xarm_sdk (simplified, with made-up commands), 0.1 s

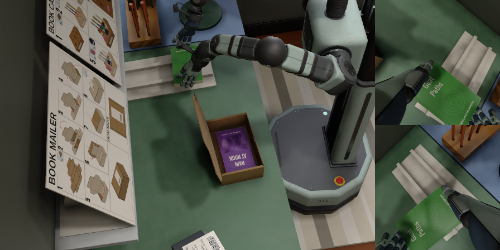R 572 -65 164, 12 87 -48, 31 -49 -81, 25, tips 47 87 63, 23 121 81, 4 129 85, -15 123 81. L 567 -3 161, 24 -84 -49, -23 -54 81, 26, tips 46 -87 63, 23 -122 79, 4 -130 85, -15 -123 80. Base. Camera 497 1274 1653, 4 -55 -83, -100 3 -7
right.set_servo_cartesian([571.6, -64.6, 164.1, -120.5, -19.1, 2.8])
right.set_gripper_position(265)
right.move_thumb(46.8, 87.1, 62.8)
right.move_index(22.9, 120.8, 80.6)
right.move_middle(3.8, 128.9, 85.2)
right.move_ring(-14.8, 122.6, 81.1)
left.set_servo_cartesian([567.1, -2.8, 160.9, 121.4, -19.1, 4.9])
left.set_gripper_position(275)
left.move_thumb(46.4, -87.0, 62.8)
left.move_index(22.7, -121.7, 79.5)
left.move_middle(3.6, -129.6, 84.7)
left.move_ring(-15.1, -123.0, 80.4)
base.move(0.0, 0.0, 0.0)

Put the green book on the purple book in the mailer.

right.set_servo_cartesian([525.4, -41.6, 175.2, -118.2, -17.8, 1.9])
right.set_gripper_position(111)
right.move_thumb(46.7, 86.6, 63.2)
right.move_index(21.9, 112.9, 89.1)
right.move_middle(3.8, 121.9, 93.2)
right.move_ring(-14.4, 114.8, 89.2)
left.set_servo_cartesian([522.5, -2.4, 172.0, 119.1, -18.0, 2.6])
left.set_gripper_position(123)
left.move_thumb(46.4, -86.9, 62.9)
left.move_index(21.9, -112.8, 88.5)
left.move_middle(3.7, -122.6, 92.1)
left.move_ring(-14.7, -116.6, 87.6)
